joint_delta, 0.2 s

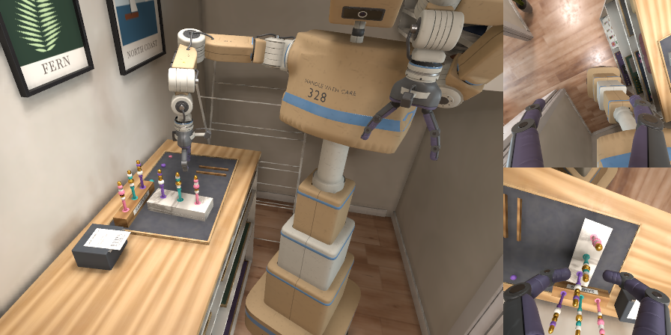R joints 100 52 -115 97 -72 3 95, 387 -391 205, 1 -1 -100, 78 63 0, 43, tips 0 -31 131, 0 29 131. L joints 146 28 -113 106 -84 47 -109, 333 238 485, 0 0 -100, 0 -100 0, 126, tips 0 75 146, 0 -74 147. Torso joints 694. Base. Camera 1030 307 806, -70 -46 -54, -57 82 4

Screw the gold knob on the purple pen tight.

R497495505521500498525499t500501499i500500500 L498501501502502498502500 T501 B500500500
